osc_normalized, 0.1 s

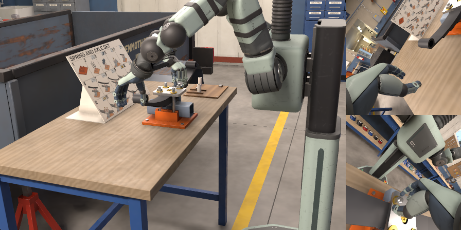R 440 -50 942, -3 2 -100, -91 42 4, 16, tips 12 20 104, 13 59 105, 5 36 62, -9 34 55. L 433 381 998, 0 -1 -100, -97 25 0, 40, tips 37 -22 103, 17 -75 105, 6 -75 107, -11 -74 102. Base. Camera -108 1451 1388, 34 -88 -34, -94 -35 -3

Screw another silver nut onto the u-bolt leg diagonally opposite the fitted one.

[-0.001, 0.004, -0.001, -0.002, 0.001, 0.022, 0.61, -0.001, 0.006, 0.001, 0.000, 0.000, 0.000, 0.000, 0.000, 0.000, 0.000, 0.000, 0.000, 0.000, 0.000, 0.000, 0.000, 0.000, 0.000, 0.01, 0.000, 0.000, 0.000, 0.000, 0.000, 0.000, 0.000, 0.000, 0.000, 0.000, 0.000, 0.000, 0.000, 0.000, 0.000]
